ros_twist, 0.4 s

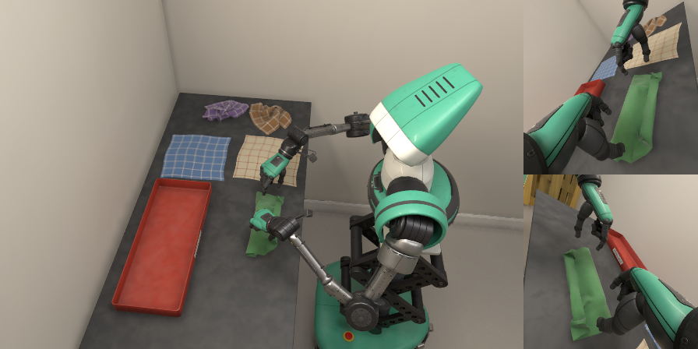R 458 -92 942, 13 14 -98, 64 74 19, 40, tips 15 9 124, 15 84 125, 6 43 74, -10 40 66, -21 39 60. L 462 95 942, 13 -13 -98, -65 74 -18, 40, tips 15 -9 125, 15 -84 125, 6 -44 74, -10 -40 66, -21 -39 59. Base. Camera 352 1015 2229, 9 -67 -74, -99 -12 0

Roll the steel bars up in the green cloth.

right_twist: {linear: {x: 0.032, y: 0.022, z: 0.000}, angular: {x: 0.28, y: 0.31, z: -0.53}}
right_gripper: {position: 0.041}
right_thumb: {thumb_x: 0.000, thumb_y: -0.003, thumb_z: 0.000}
right_index: {index_x: 0.000, index_y: 0.002, index_z: 0.000}
right_middle: {middle_x: 0.000, middle_y: 0.000, middle_z: 0.000}
right_ring: {ring_x: 0.000, ring_y: 0.000, ring_z: 0.000}
right_little: {little_x: 0.000, little_y: 0.000, little_z: 0.000}
left_twist: {linear: {x: 0.029, y: -0.016, z: 0.001}, angular: {x: -0.27, y: 0.29, z: 0.53}}
left_gripper: {position: 0.042}
left_thumb: {thumb_x: 0.001, thumb_y: 0.003, thumb_z: 0.000}
left_index: {index_x: 0.000, index_y: -0.002, index_z: 0.000}
left_middle: {middle_x: 0.000, middle_y: 0.000, middle_z: 0.000}
left_ring: {ring_x: 0.000, ring_y: 0.000, ring_z: 0.000}
left_little: {little_x: 0.000, little_y: 0.000, little_z: 0.000}
cmd_vel: {linear: {x: 0.000, y: 0.000}, angular: {z: 0.000}}
